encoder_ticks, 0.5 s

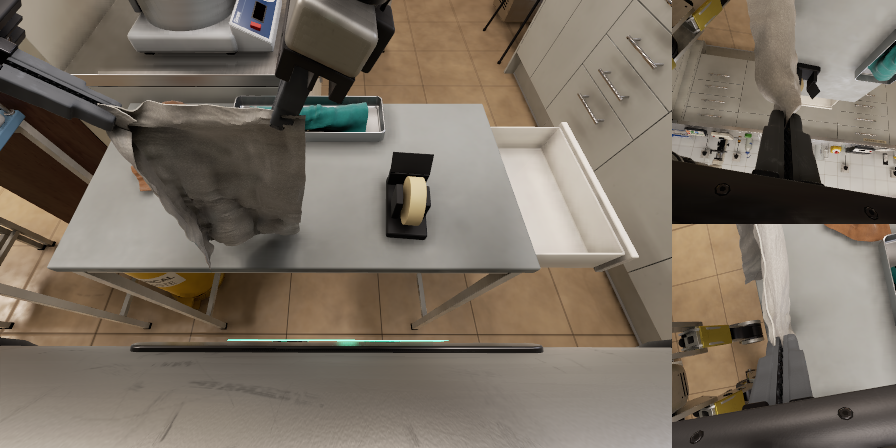R joints 99 24 -78 117 101 -74 5, 321 51 1068, 1 45 -90, 100 0 1, 2. L joints 87 89 -75 122 136 -73 117, 323 223 1068, 0 -74 -67, 100 -6 7, 3. Torso joints 399. Base. Head 0 62. Camera 104 0 1253, 47 0 -88, 0 -100 0
3171,2321,1162,3380,3202,1208,2109,2,3037,3057,1194,3440,3594,1219,3374,3,399,0,0,2048,2050,2754

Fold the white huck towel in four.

3177,2314,1161,3371,3214,1193,2105,0,3034,3059,1192,3447,3593,1225,3376,4,399,0,0,2048,2051,2753
